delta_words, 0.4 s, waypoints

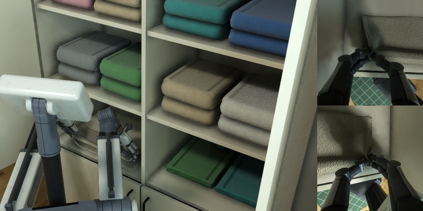R -91 1114 1441, 42 91 7, 80 -33 -50, 1, tips 0 -11 145, 12 4 147, -12 9 147. L -388 1116 1623, 22 91 34, 85 0 -53, 0, tips 0 10 146, 12 -6 146, -12 -7 147. Camera 2026, 1 51 86, 100 -2 0

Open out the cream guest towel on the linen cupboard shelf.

R right 1 up 2 away 1 tipright 3 close 1t500514494i500491495m500488495 L up 4 away 1 tipaway 2 tipright 1t500485493i500509496m500510495
